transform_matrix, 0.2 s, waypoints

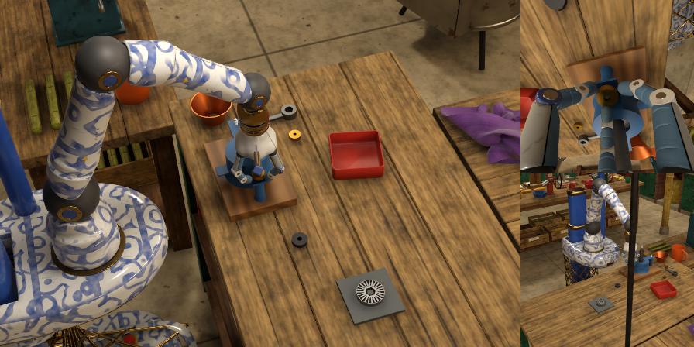R 451 39 910, 1 5 -100, -73 68 3, 33, tips 0 -24 146, 21 12 146, -22 12 146. Base. Camera 179 -1192 2295, 15 66 -74, 96 -27 -5
matrix: -0.678 -0.735 0.006 0.451 -0.734 0.677 0.050 0.039 -0.040 0.030 -0.999 0.910; gripper: 0.033; thumb: 0.000 -0.024 0.146; index: 0.021 0.012 0.146; middle: -0.022 0.012 0.146
base: 0.000 0.000 0.000

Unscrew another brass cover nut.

matrix: -0.956 -0.295 0.004 0.451 -0.294 0.954 0.052 0.039 -0.019 0.048 -0.999 0.909; gripper: 0.035; thumb: 0.000 -0.026 0.147; index: 0.021 0.013 0.146; middle: -0.021 0.012 0.146
